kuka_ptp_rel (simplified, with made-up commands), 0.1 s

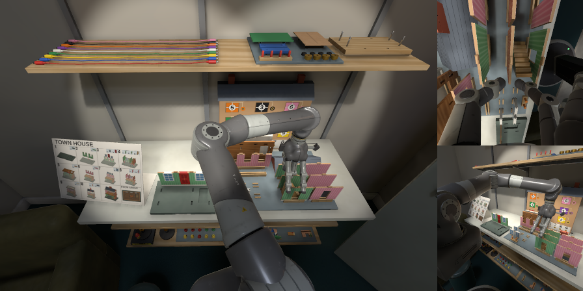R joints -10 78 -83 97 43 104 79, 488 -341 154, -8 6 -100, -96 28 9, 18, tips 0 -21 176, 30 124 157, 0 20 178, -30 123 159. Torso joints 777. Base. Camera 18 131 890, 68 -21 -70, -30 -96 0

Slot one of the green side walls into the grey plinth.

PTP_REL {A1 1.21, A2 0.18, A3 -0.02, A4 -0.54, A5 0.34, A6 -0.66, A7 -0.40}
